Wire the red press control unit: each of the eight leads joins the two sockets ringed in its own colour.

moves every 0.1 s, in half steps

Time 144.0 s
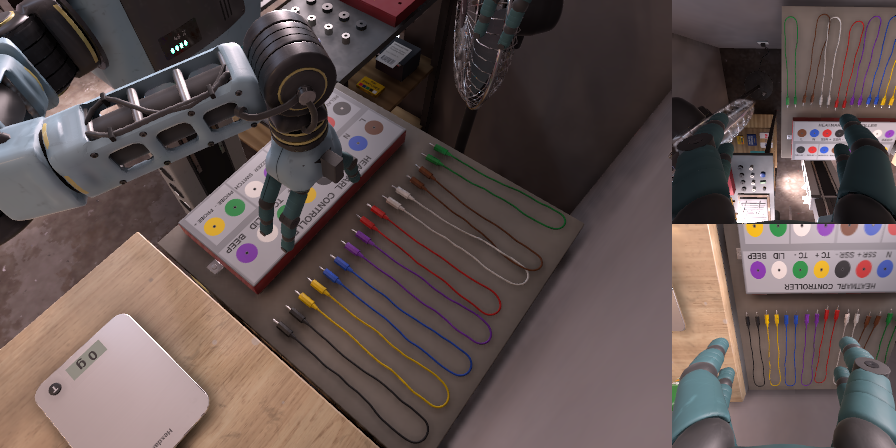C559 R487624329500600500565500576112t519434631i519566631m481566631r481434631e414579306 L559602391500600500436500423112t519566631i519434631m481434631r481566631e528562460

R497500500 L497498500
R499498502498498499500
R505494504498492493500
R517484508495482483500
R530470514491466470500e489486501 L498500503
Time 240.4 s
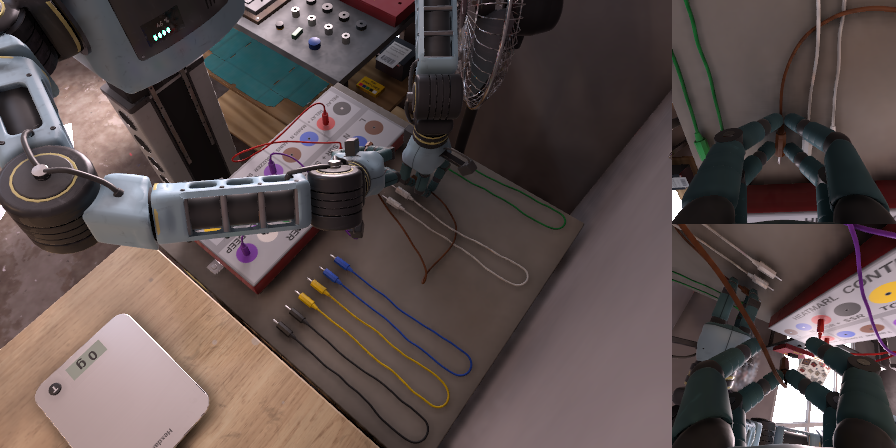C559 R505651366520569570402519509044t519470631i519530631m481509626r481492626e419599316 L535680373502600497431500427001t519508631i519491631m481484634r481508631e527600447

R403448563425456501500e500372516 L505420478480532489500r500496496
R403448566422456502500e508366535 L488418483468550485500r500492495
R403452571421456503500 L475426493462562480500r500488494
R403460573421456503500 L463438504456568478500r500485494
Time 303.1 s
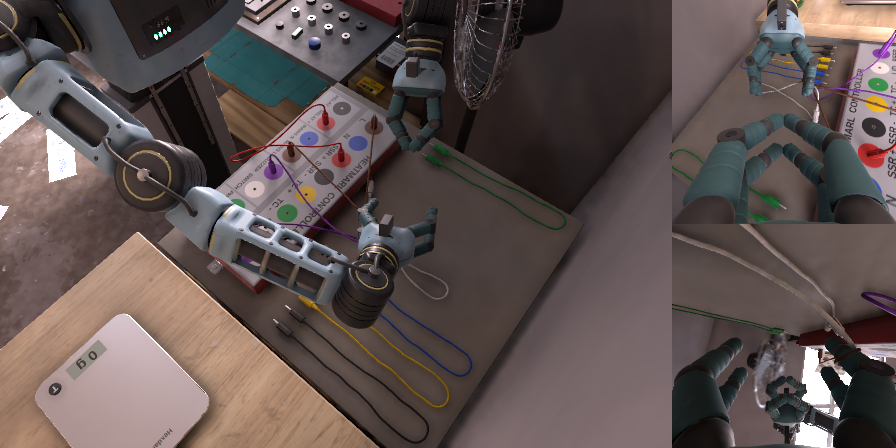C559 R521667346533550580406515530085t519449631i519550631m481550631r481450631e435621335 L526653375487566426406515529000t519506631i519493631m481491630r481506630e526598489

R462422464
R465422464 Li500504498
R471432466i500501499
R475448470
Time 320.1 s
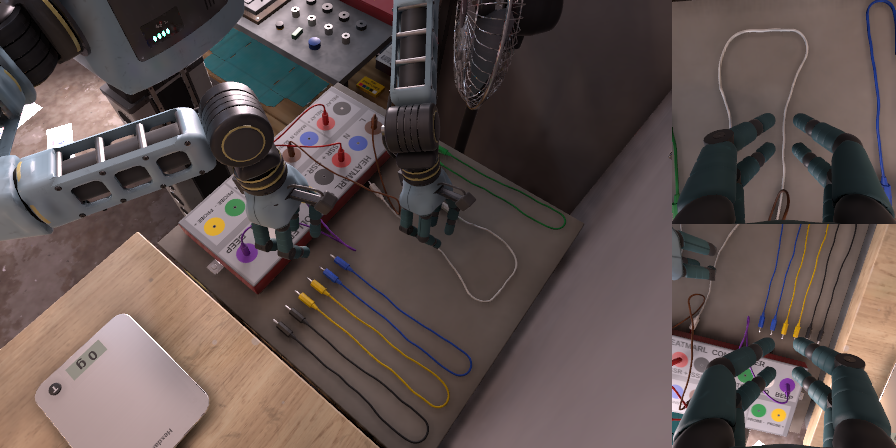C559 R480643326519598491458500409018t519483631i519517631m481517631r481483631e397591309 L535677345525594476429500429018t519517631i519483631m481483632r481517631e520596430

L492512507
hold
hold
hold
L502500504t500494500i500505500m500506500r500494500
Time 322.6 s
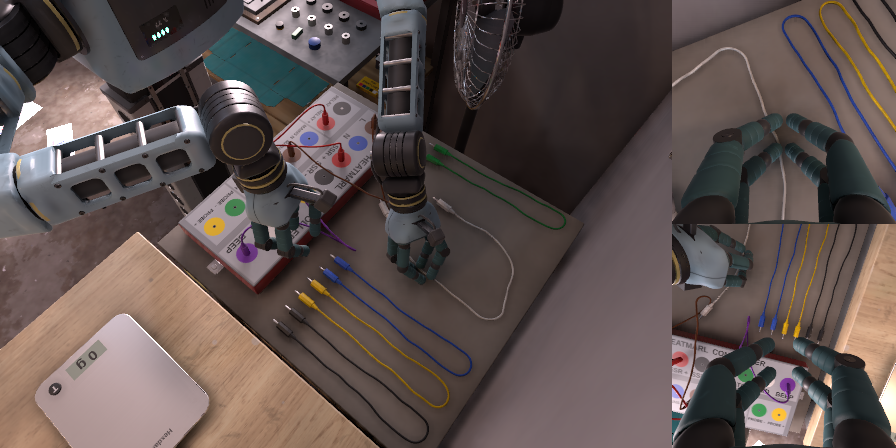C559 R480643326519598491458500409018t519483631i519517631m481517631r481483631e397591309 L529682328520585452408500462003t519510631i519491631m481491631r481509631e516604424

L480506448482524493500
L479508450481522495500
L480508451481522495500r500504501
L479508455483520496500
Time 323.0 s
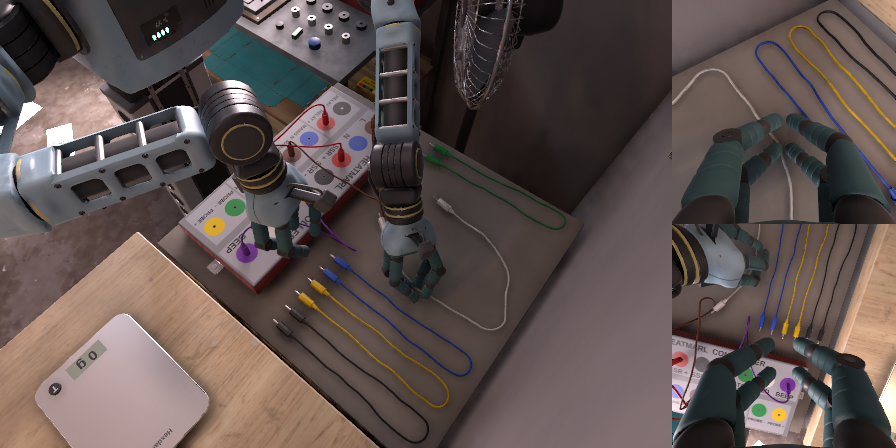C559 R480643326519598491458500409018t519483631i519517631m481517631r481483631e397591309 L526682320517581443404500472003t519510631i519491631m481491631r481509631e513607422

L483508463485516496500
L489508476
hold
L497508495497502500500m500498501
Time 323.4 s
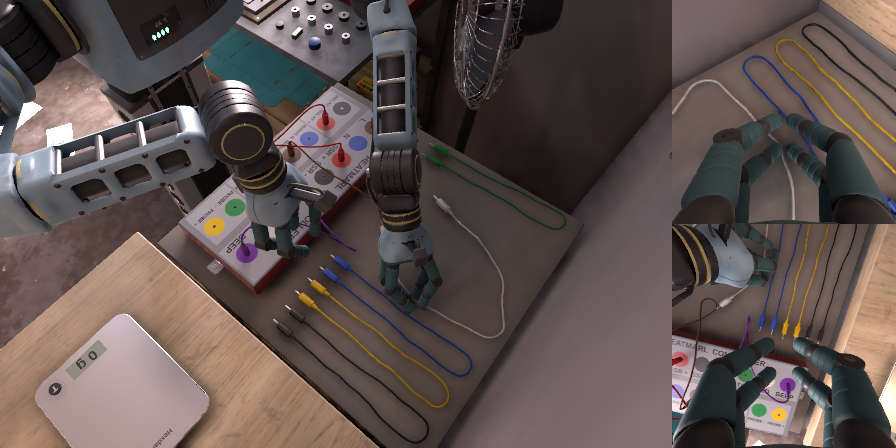C559 R480643326519598491458500409018t519483631i519517631m481517631r481483631e397591309 L525681315514577438402501479003t519510631i519491631m481491631r481510631e511610420

L497508498r500503502
hold
hold
Lm500498501
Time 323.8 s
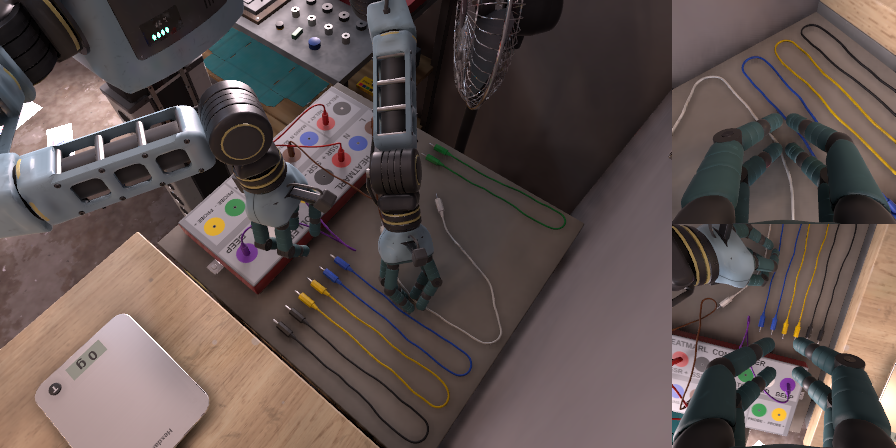C559 R480643326519598491458500409018t519483631i519517631m481517631r481483631e397591309 L524681315514577437402501479003t519510631i519491631m481490631r481509631e511610420

hold
hold
hold
hold
L503508493497496500500
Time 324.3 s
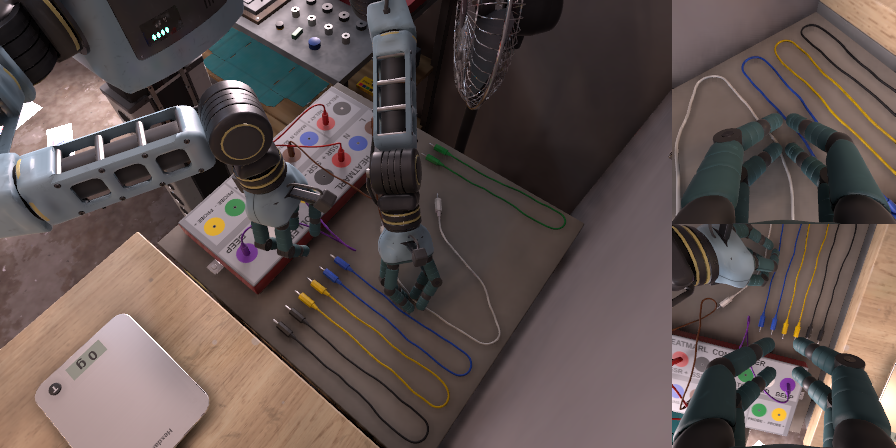C559 R480643326519598491458500409018t519483631i519517631m481517631r481483631e397591309 L524681315514577437402501479003t519510631i519491631m481490631r481509631e511610420

L508508486493492499500
L516506480490486497500
L522506476488482496500
L523506478488482496500
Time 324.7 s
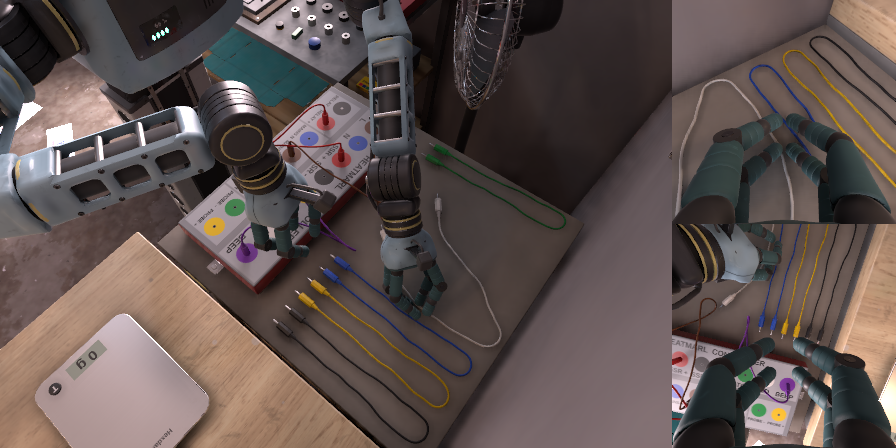C559 R480643326519598491458500409018t519483631i519517631m481517631r481483631e397591309 L527681312519573435404500472003t519510631i519491631m481491631r481510631e509611418

L521504481490484497500
L514494488r500503501
L509482495
L505472504504498501500m500498500
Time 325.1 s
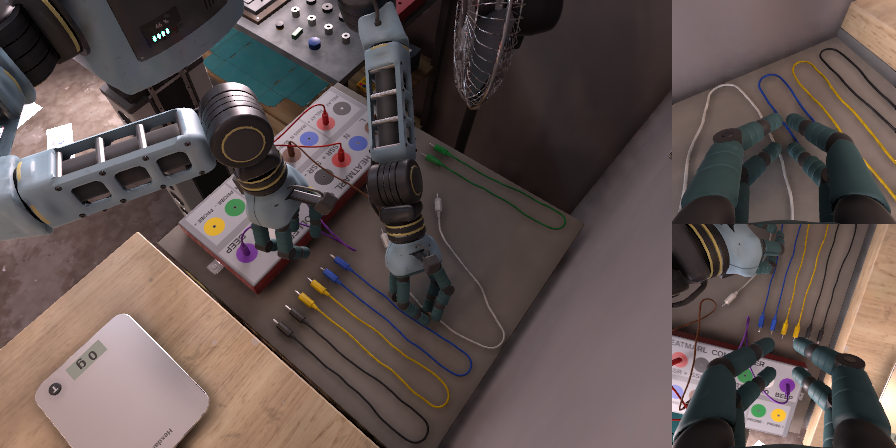C559 R481644325519598491458500409018t519483631i519517631m481517631r481483631e397591309 L529680310523571434406500467003t519510631i519491631m481489632r481512632e507612417

L497464513510502503500m500500499r500499499
L490454525521504506500m500501499r500498499
L488446531528508510500r500497499
L488450531528508510500
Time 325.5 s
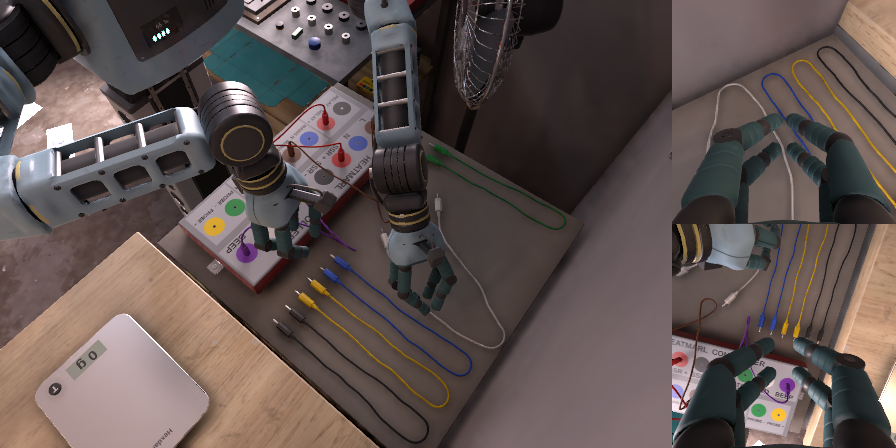C559 R480643326519598491458500409018t519483631i519517631m481517631r481483631e396591309 L529674312521578440405501468003t519510631i519491631m481490631r481511631e509606418

L488458524524508509500
L492474517516504505500
hold
L498494506
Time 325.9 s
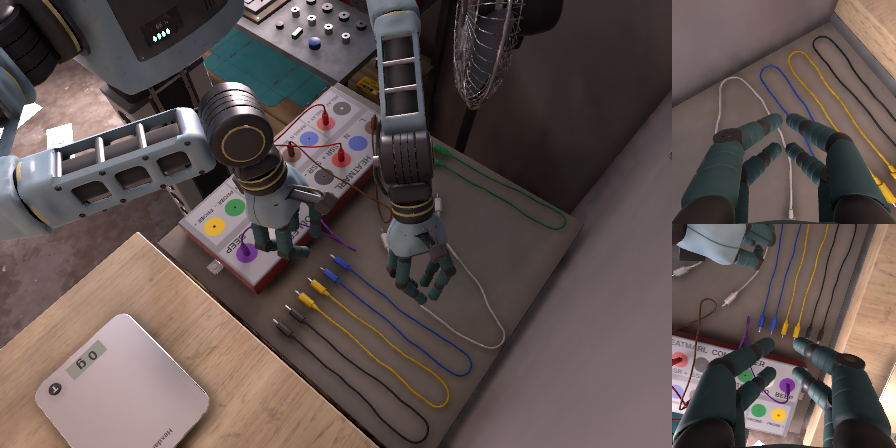C559 R480643326519598491458500409018t519483631i519517631m481517631r481483631e397591309 L527669315516585449404500471003t519510631i519491631m481490631r481510631e510603418

hold
hold
hold
R507496498516514505500t500488500i500511500m500512500r500488500 L490494525509502502500t500507500i500492500m500493500r500508500
R513494493532530511500t500476500i500523500m500524500r500476500 L480488548516502505500
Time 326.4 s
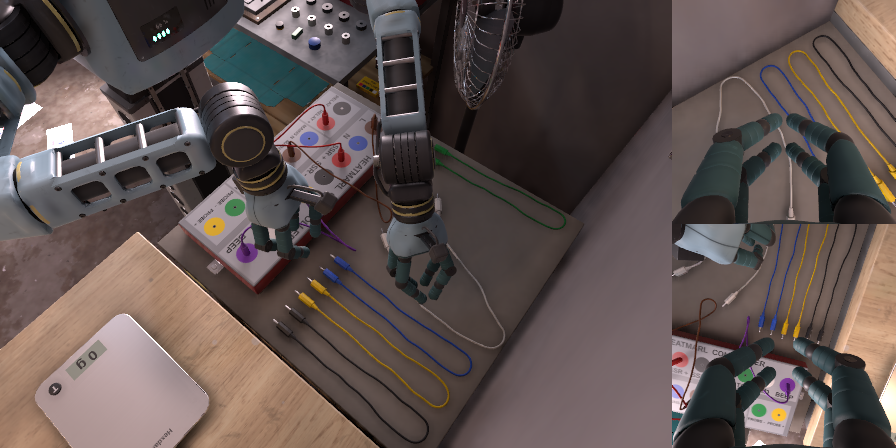C559 R480643326519598491457500410019t519483631i519518631m481517631r481483631e397591309 L527669315516585449404500471003t519510631i519491631m481490631r481510631e510603418

R520492488550544517500t500469500i500531500m500532500r500468500 L468482579529502508500t500506500r500506500
R523492488561552520500 L458482600537504512500
R523492488565556521500 L455490610542504511500r500501500e527460534
R522494489567558522500 L456506606541504512500e518470525
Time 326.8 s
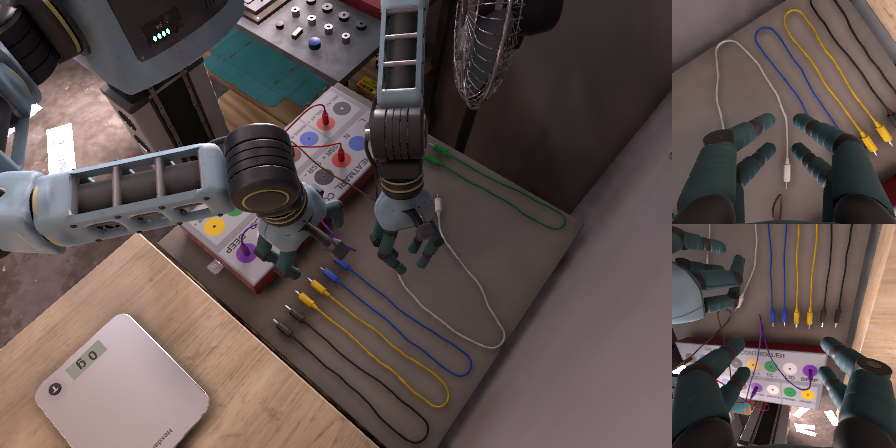C559 R484642324509598520432521429081t519451631i519548632m481548632r481452632e402594310 L521667330510593466404500473018t519517631i519483631m481483631r481517631e516596424

R519494489565560521500 L469534580532502508500e508496512
R517494491565560521500 L480558553521502506500e502520501
R516496493568560521500i500501500 L489566527
R518498494568558521500 L496558512506500502500
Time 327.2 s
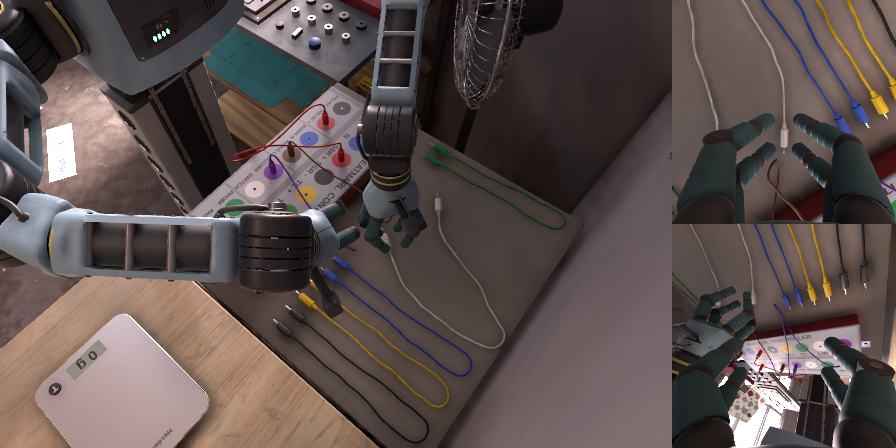C559 R487641323509587549413530462084t519450631i519550631m481550631r481450631e407598311 L517673340506597478403501474018t519517631i519483631m481483631r481517631e517596426

R515496497568558521500 L498538506
R514496501565558521500
R513496503561554520500
R512496504553546517500
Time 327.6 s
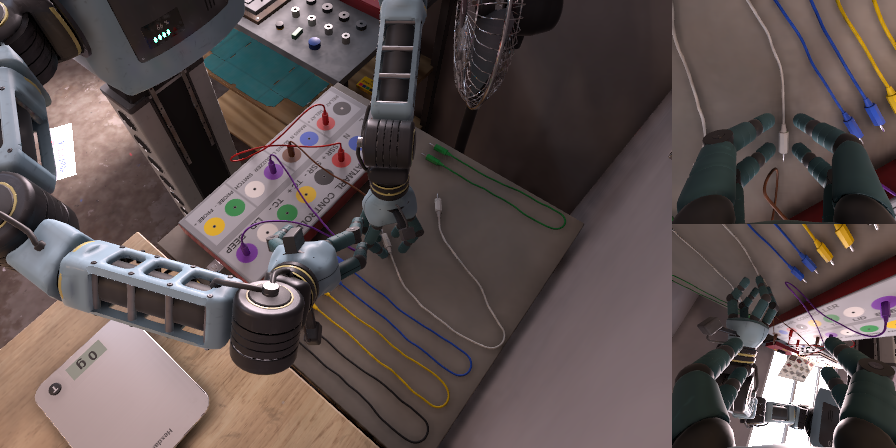C559 R490640322520564574403525505085t519450631i519550631m481551631r481449631e407605312 L517679341506598480403500474018t519517631i519483631m481483631r481517631e516599425

R506496505537532512500
hold
R499498504
hold
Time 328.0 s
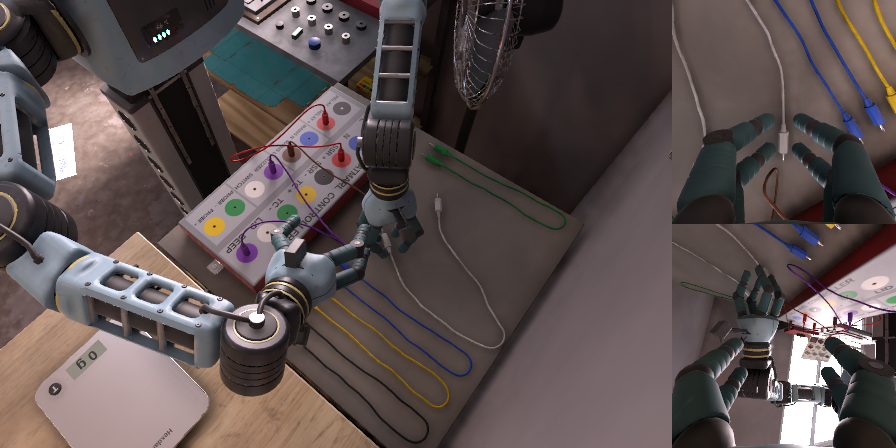C559 R491640323530550581405515526085t519450631i519550631m481551631r481449631e405608311 L517679341506598480403500474018t519517631i519483631m481483631r481517631e516599425

hold
L502508501
L503520500
L501526498
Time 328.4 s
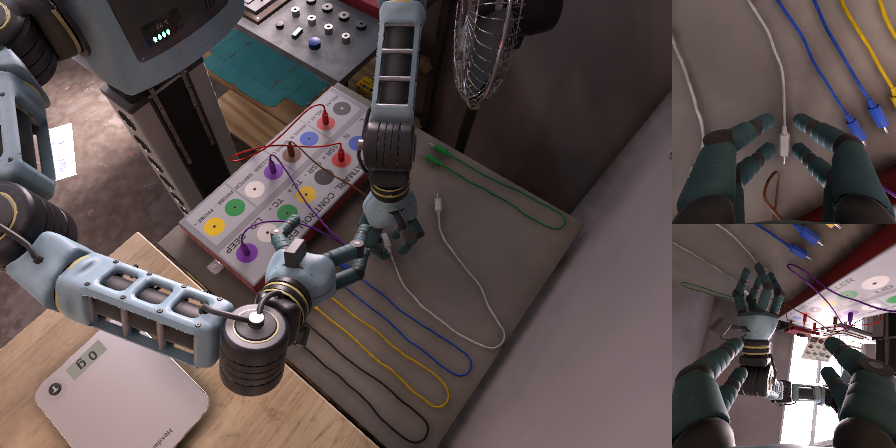C559 R491640323530550581405515526085t519450631i519550631m481551631r481449631e405608311 L517681341506598480403500474018t519517631i519483631m481483631r481517631e516600424

L500526500
L499518502
hold
hold
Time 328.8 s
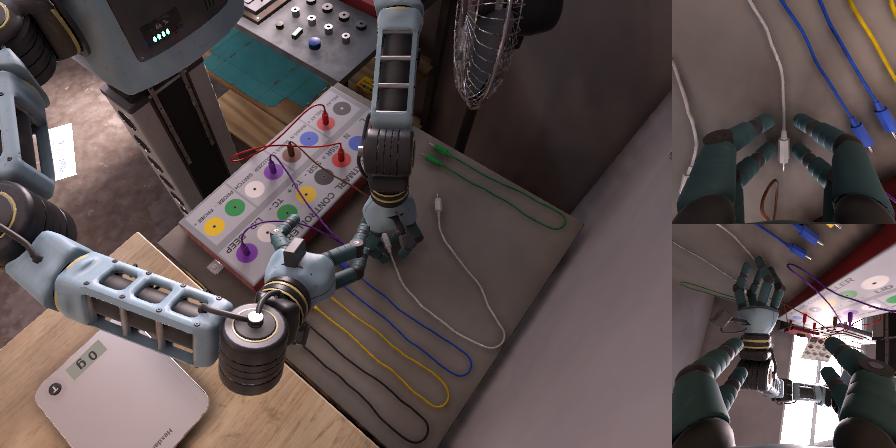C559 R491639323530550581405515526085t519450631i519550631m481551631r481449631e405608311 L517683340506598480403500474018t519517631i519483631m481483631r481517631e515602423

hold
Lt500495500i500505500m500505500r500496500
L502508504
Lt500495500i500505500
Lt500495500i500505500m500505500r500495500
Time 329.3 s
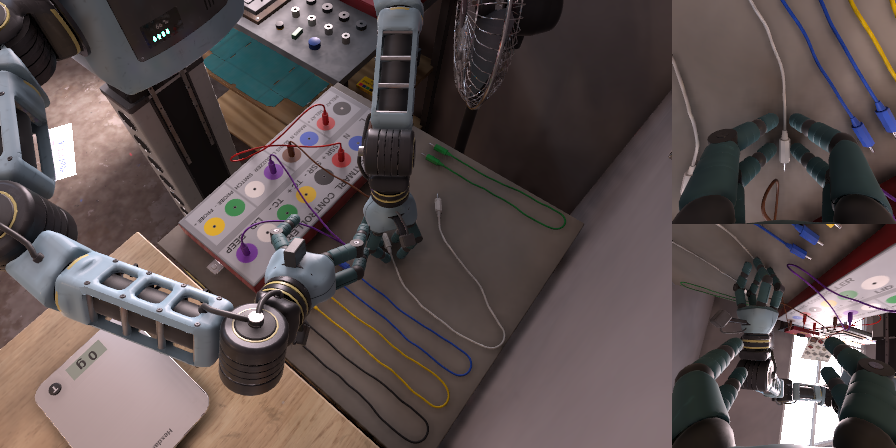C559 R491639323530550581405515526085t519450631i519550631m481551631r481449631e406608311 L517683340506598480403501474009t519512631i519487631m481484631r481515631e515602423

Lt500495500i500505500m500505500
Lt500495500i500505500m500505500r500495500
L498508503t500495500i500505500m500506500r500495500
Li500505500r500495500
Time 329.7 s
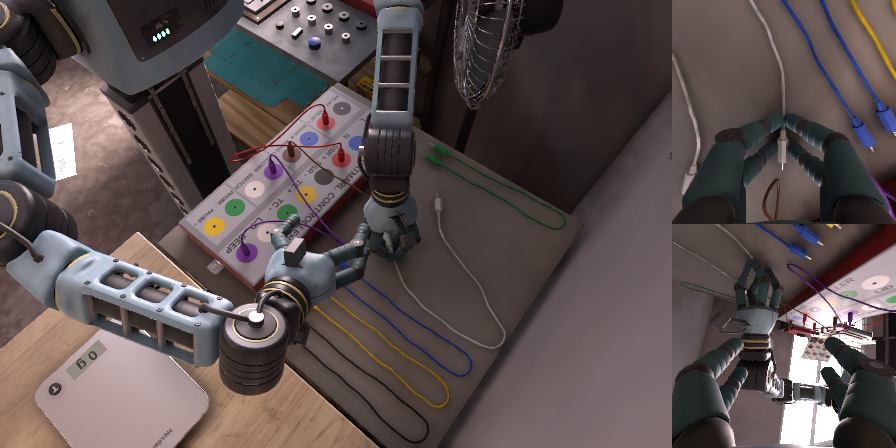C559 R491639323530550581405515526085t519450631i519550631m481551631r481449631e406608311 L517683340506598481403501474000t519507631i519492631m481485632r481512631e515602423

Lm500504500r500500499
Lt500497498i500505497m500507497r500495497
Li500505497
Lt500495498i500506497m500508497r500493498
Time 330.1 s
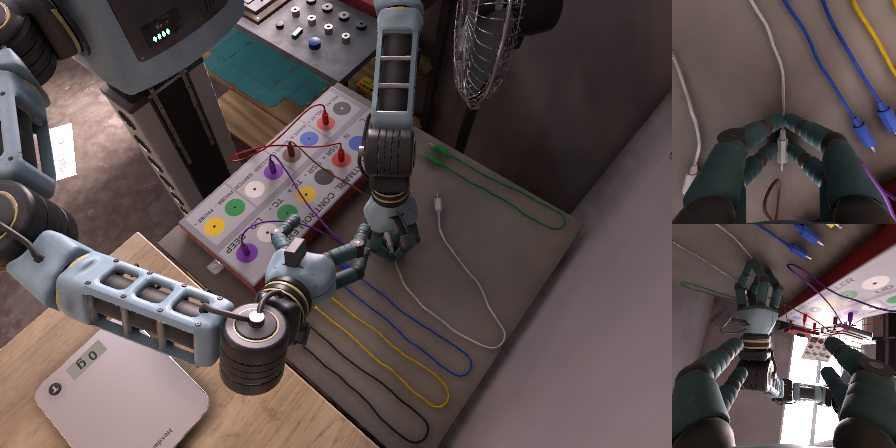C559 R491640323530550581405515526085t519450631i519550631m481551631r481449631e406608311 L517683340506598481403501474000t519506631i519493631m481486631r481511630e515602423

L496498502
L496488502
L498468503m500508498
L496446505497502500500
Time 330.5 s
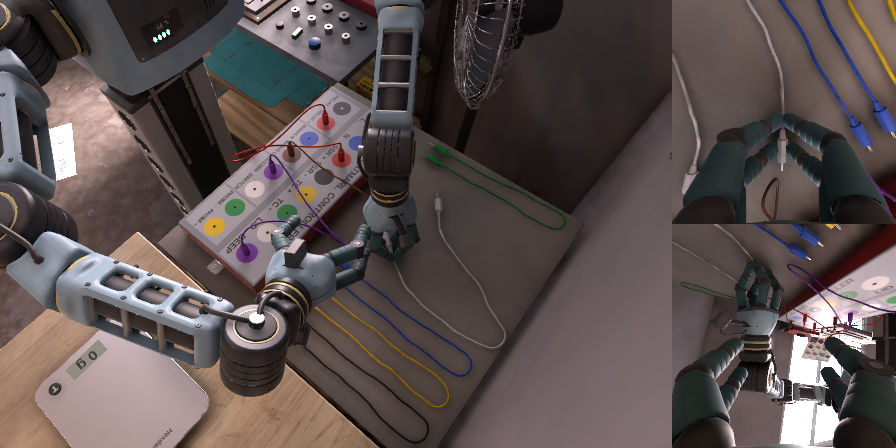C559 R491640323530550581405515526085t519450631i519550631m481551631r481449631e405608311 L517682340506598481403501474000t519505631i519493631m481486631r481510631e515601423

L484420507487512497500t500497498i500505498
L466404511474524494500
L446400516460540489500
L431408519452550487500
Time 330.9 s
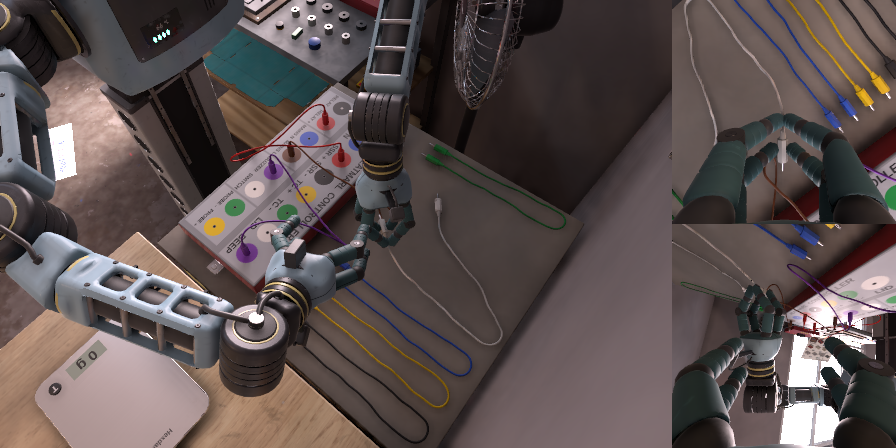C559 R491640323530550581405515526085t519450631i519550631m481551631r481449631e405608311 L513668341506595468401502485000t519506631i519493631m481487631r481511631e520592431

L421420522444558486500t500497499
R498504503 L420428523444560486500
R492532507 L428440522450554488500
R489560514 L442454518459544490500t500497499i500504498
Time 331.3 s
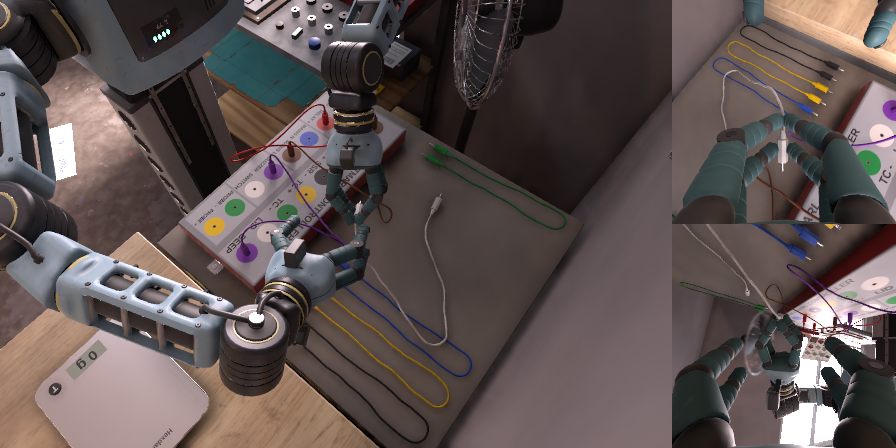C559 R491641323530550581405515526085t519450631i519550631m481551631r481449631e405609311 L500655343499580440402511515000t519506631i519493631m481487631r481511631e526587445

R497574536 L463472511474528494500
R507568555
R511544550
R508522532 L498498503499502502500t500498499
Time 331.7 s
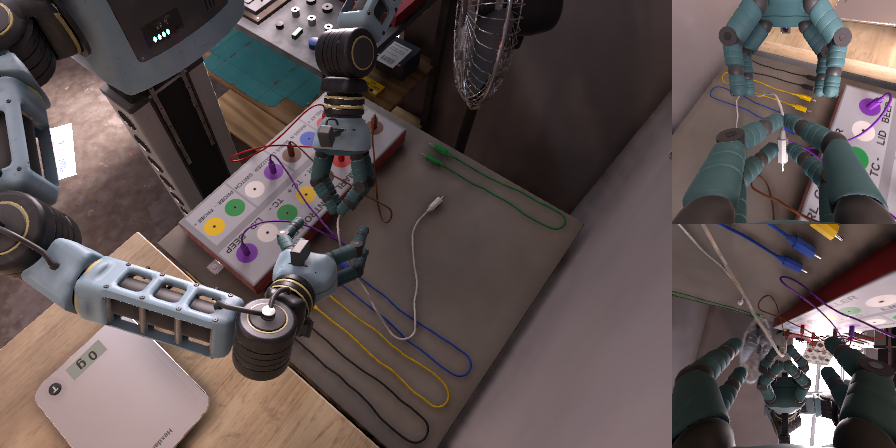C559 R492652329530550581405515526085t519450631i519550631m481551631r481449631e404614312 L496651344494573432405516526000t519506631i519493631m481487631r481511631e527588449

hold
L498500503i500504498
hold
hold
hold
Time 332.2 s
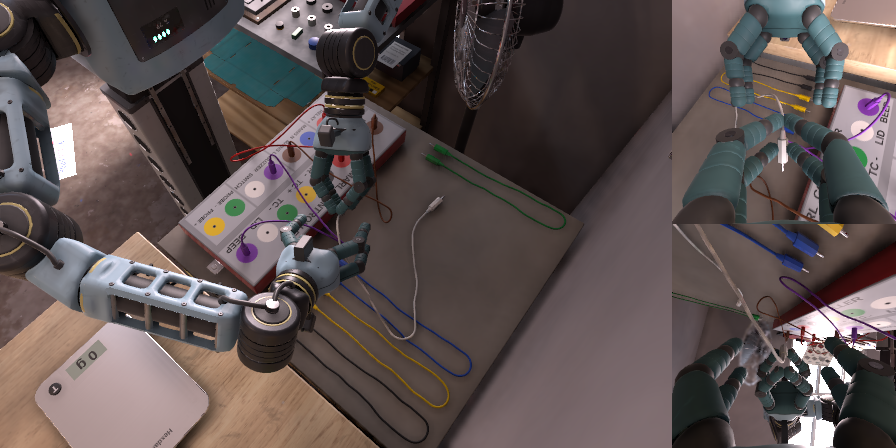C559 R492653331530550581405515526085t519450631i519550631m481551631r481449631e404614312 L496651344493573432405515526000t519506631i519493631m481487631r481511631e527588450

R507510523t500505500i500495500m500495500r500505500e509498502
R515520542t500511500i500489500m500489500r500511500
R517524552m500489500r500511500
R515520542t500509500i500486500m500485500r500514500
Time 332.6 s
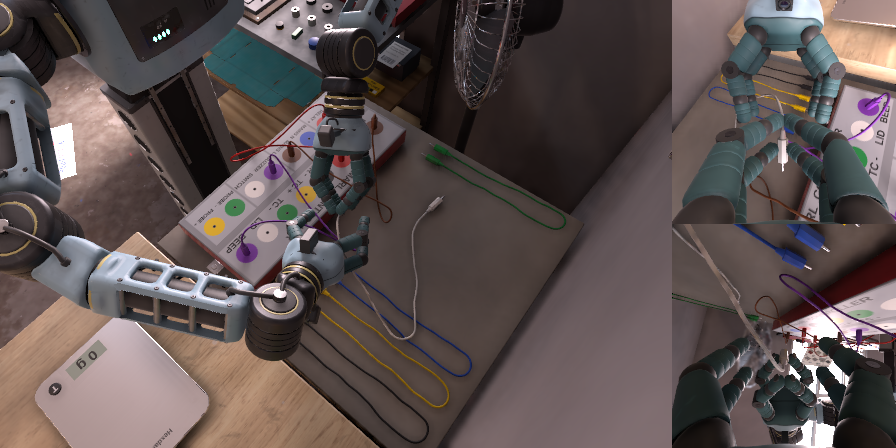C559 R494655334530550581405515526071t519457631i519544631m481544631r481456631e405615313 L496651344493573432405515526000t519506631i519493631m481487631r481511631e527588449

R507512529t500502500i500497500m500497500r500503500
Rt500512499i500483498m500484498r500516498
Rt500499500i500502500m500503500r500498500
Ri500504500m500504500r500496500
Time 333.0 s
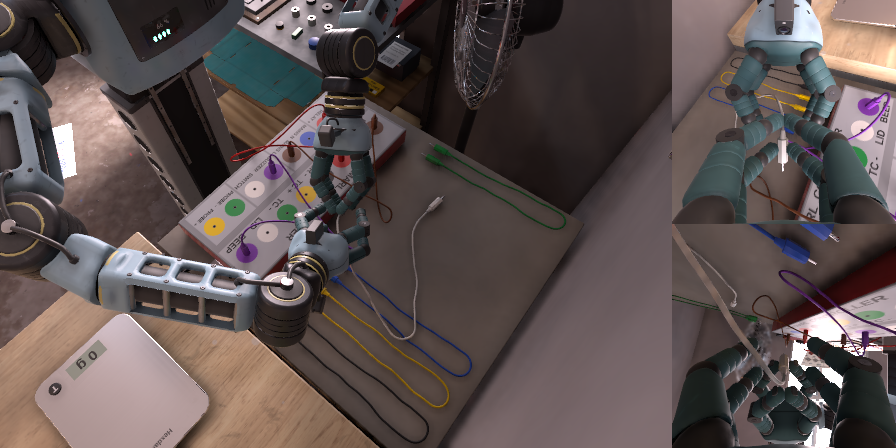C559 R495657339530550581405515526049t519466631i519532631m481532631r481468631e405615313 L496651344493573432405515526000t519506631i519493631m481487631r481511631e527588449

hold
Li500503498
R499500502 Lt500498499
R500502503
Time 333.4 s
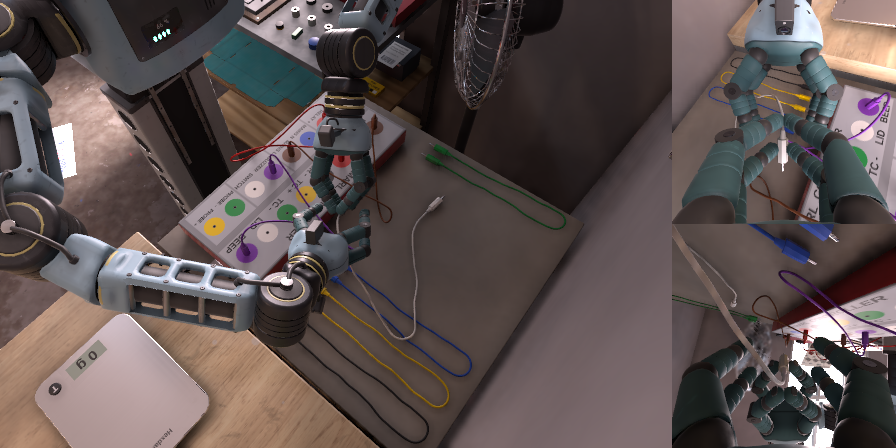C559 R495657339530550581405515526061t519461631i519538631m481538631r481461631e405615313 L496651344493573432405515526000t519506631i519493630m481487631r481511631e527588449

R500502503
hold
R499500502
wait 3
Rt500509500i500493500m500493500r500508500
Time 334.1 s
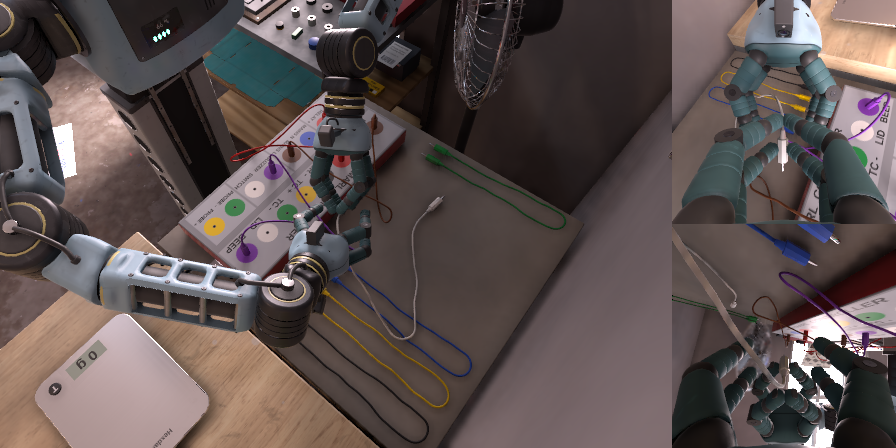C559 R495658339530550581405515526061t519461631i519538631m481538631r481461631e406616313 L496651344493573432405515526000t519506631i519493630m481487631r481511631e527588449

Ri500491500m500486501r500515501
Rm500480497r500520497
Rm500480496r500520496
Rm500480495r500520495 Lt500499499
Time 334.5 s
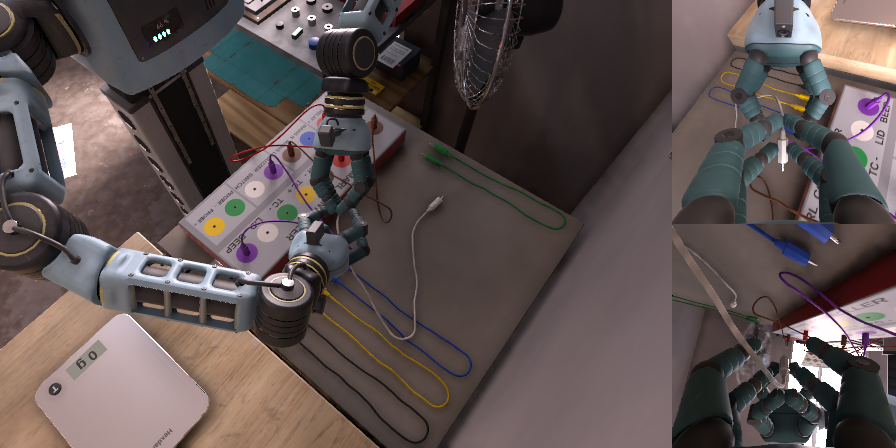C559 R495658339530550581405515526045t519470631i519530631m481518629r481482629e406616313 L496651344493573432405515526000t519506631i519493630m481487631r481511631e527588449

Rm500481493r500519493
Rm500482492r500518492
Rm500483490r500517490
Rm500483490r500517490 Lt500498499
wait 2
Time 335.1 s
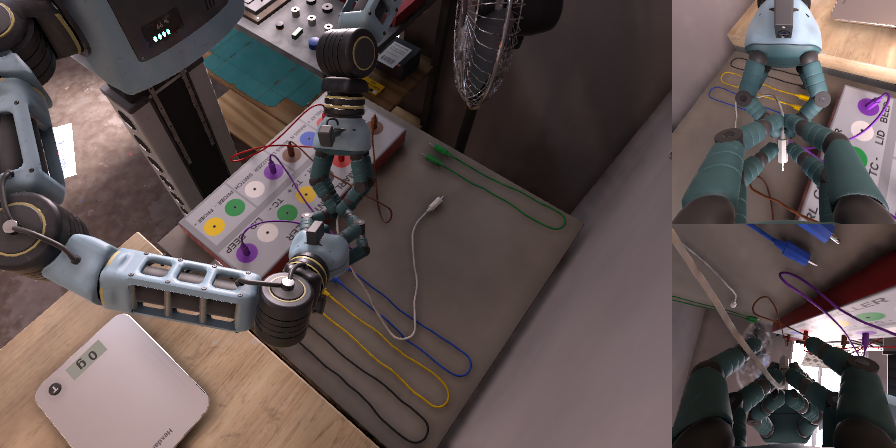C559 R495658339530550581405515526044t519470631i519530631m481508626r481492626e406616313 L496651344493573432405515526000t519506630i519493630m481487631r481511631e527588449

L500488513t500500499i500502499m500506498r500495498
L503476525t500505500i500496500m500502499r500500499
R499498502 L509462540501502498500t500511501i500490501m500498500r500505500
L518458551505506497500t500512501i500489501m500494500r500508500
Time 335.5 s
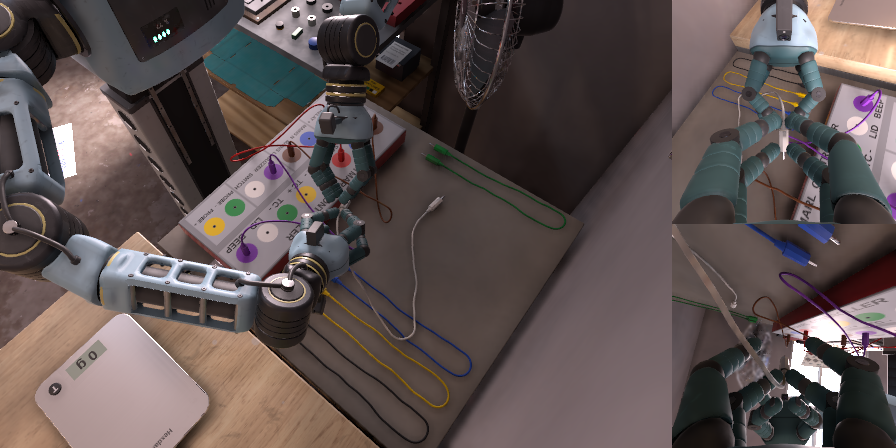C559 R495658339530550581405515526044t519470631i519530631m481508626r481492626e406616313 L496648347493573432405515526005t519511630i519490630m481488631r481511631e528586453

L548478549517514495500t500508501
L580508541529526493500t500503500m500497500
L609536531542536490500i500499500
L621554525546542488500t500499500
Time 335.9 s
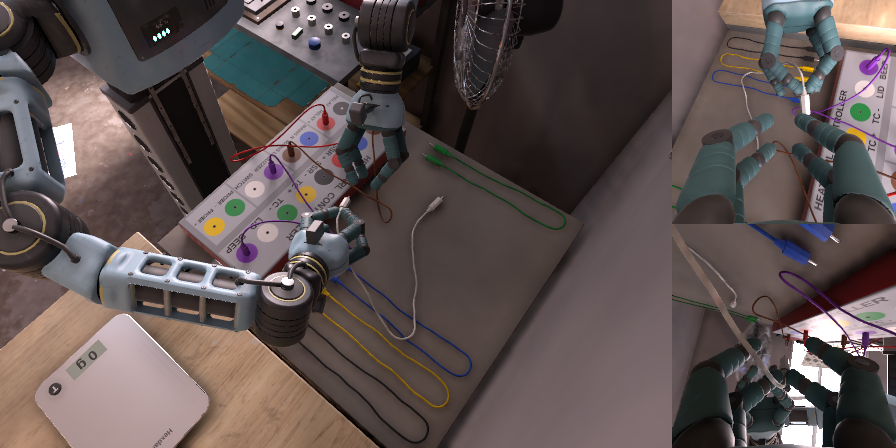C559 R495658339530550581405515526044t519470631i519530631m481508626r481492626e406616313 L510649355488584447410514542021t519518631i519482631m481483631r481517631e529584458

L621564522548544488500
L615568523546544488500
L605570522543540488500t500499500i500501500
L591576521537534489500
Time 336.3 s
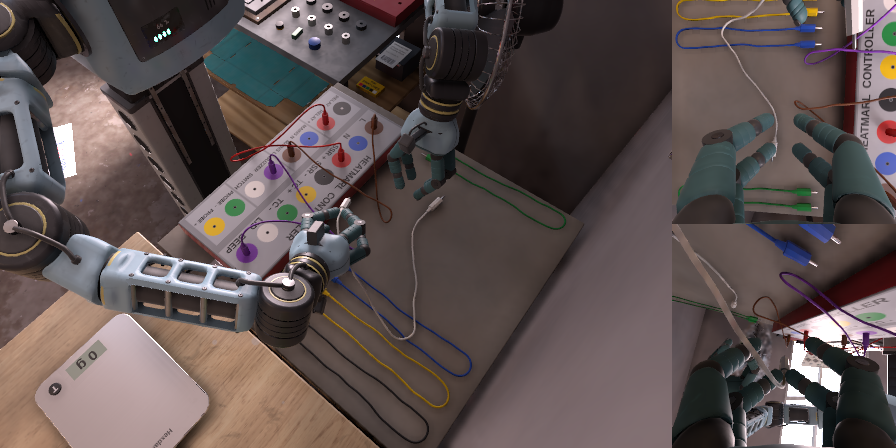C559 R496658339530550581405515526044t519470631i519530631m481508626r481492626e406616313 L527660359484594471423506563020t519518631i519482631m481483631r481517631e528591450

L569582517527526491500
L547588512519516492500
L525582507509508495500
L509568505
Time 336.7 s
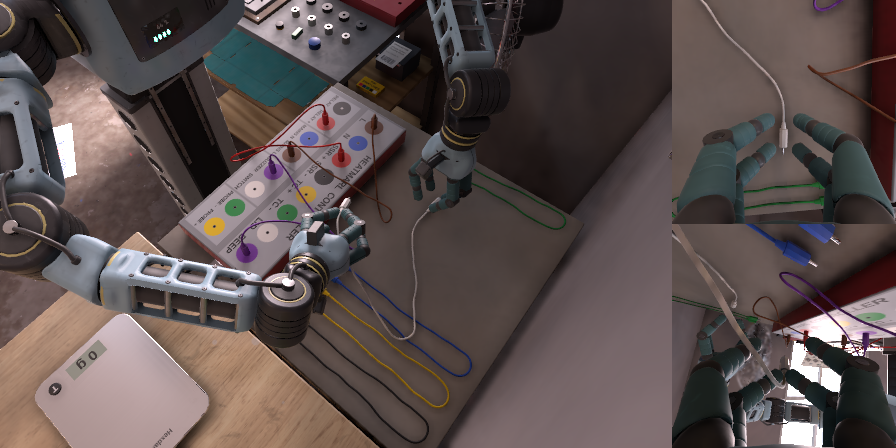C559 R496658339530550581405515526044t519470631i519530631m481508626r481492626e405616313 L537675361484598485431500572018t519517631i519483631m481483631r481517631e525598441

L502542504
hold
L499506502
hold
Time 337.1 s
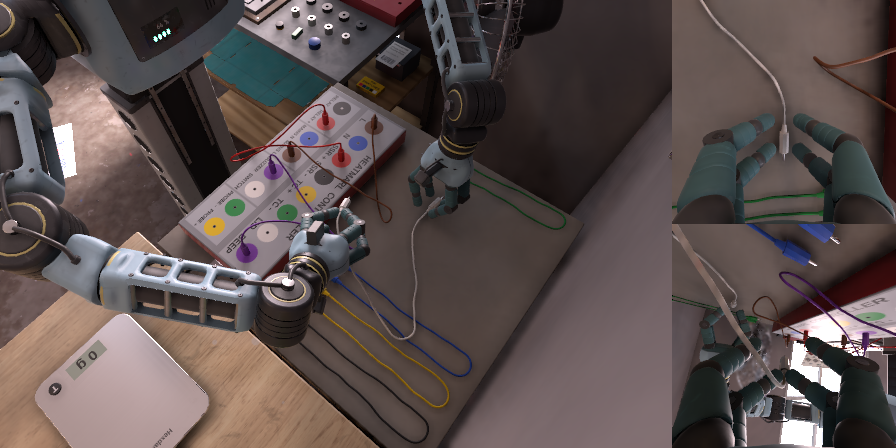C559 R495658339530550581405515526044t519470631i519530631m481508626r481492626e405616313 L537679361485598486431500572018t519517631i519483631m481483631r481517631e525601440

hold
hold
L497508500500502500500
L497518500500504500500
L497526500
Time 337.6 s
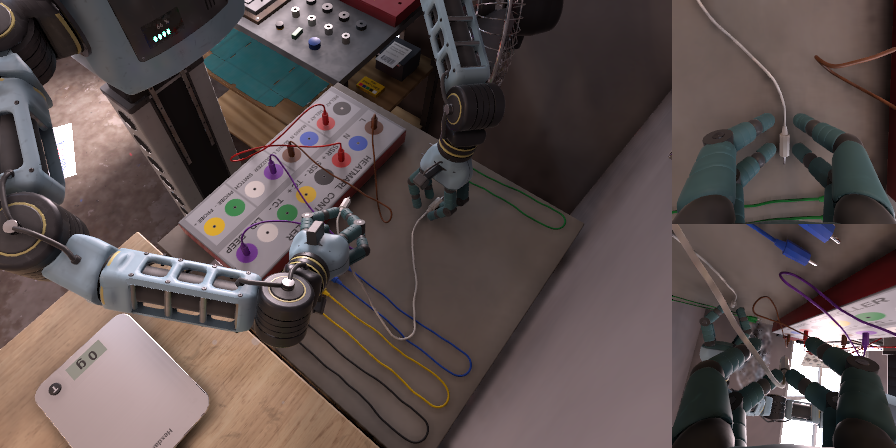C559 R495658339530550581405515526044t519470631i519530631m481508626r481492626e406616313 L537681361485598486432500573018t519517631i519483631m481483631r481517631e525602439

L499526502
L499518502
hold
hold
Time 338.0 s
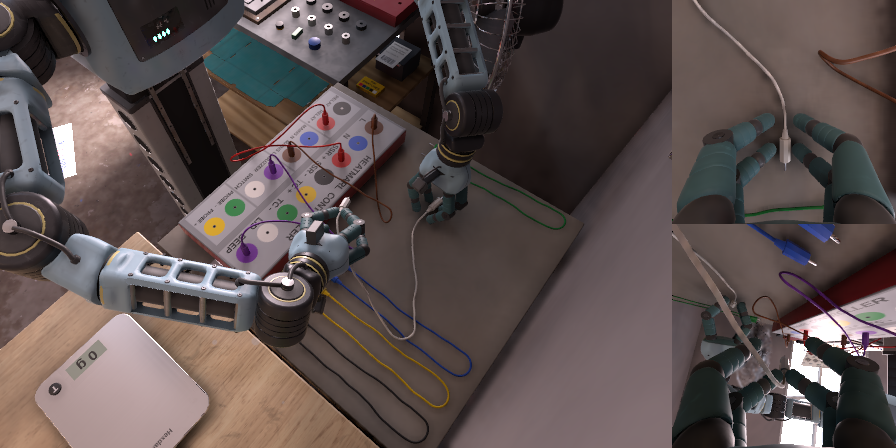C559 R495658339530550581405515526044t519470631i519530631m481508626r481492626e406616313 L537683361485598486432500574018t519517631i519483631m481483631r481517630e524604438

Lr500500501
L499504502m500499501
hold
Lt500495500i500505500m500504501r500496501
L499506502m500504500r500496500
Lt500495500i500505500m500505500r500495500
